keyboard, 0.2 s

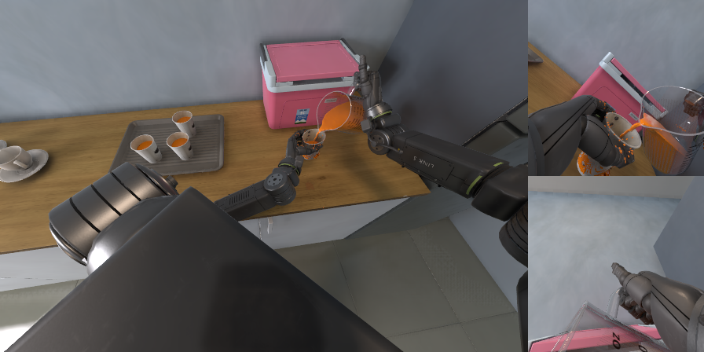R 223 264 485, -67 12 73, 36 -81 47, 0, tips 54 81 66, 18 33 50, 4 34 46, -11 36 44, -25 39 48. L 150 399 386, 88 5 47, 47 0 -88, 51, tips 12 -8 105, 17 -72 105, 3 -71 105, -10 -69 102, -23 -69 91. Camera 542, 0 84 53, 100 0 0

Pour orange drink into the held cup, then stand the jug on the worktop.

L> x15
